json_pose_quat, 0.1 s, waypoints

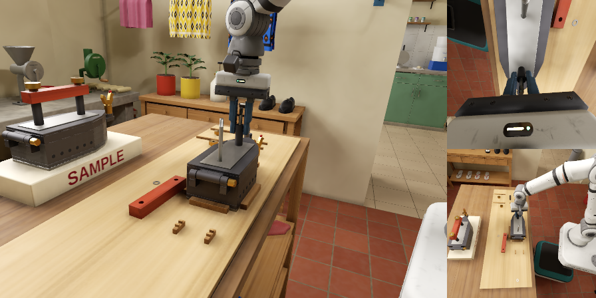R 543 -7 954, 0 0 -100, 92 39 0, 19. Camera 175 529 1139, 57 -75 -34, -78 -62 5
{"arm": {"position": [0.543, -0.007, 0.954], "rotation": [0.002, 0.551, 0.835, 0.000], "gripper": 0.019}}

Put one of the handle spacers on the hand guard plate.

{"arm": {"position": [0.542, -0.007, 0.954], "rotation": [0.001, 0.553, 0.833, 0.002], "gripper": 0.028}}
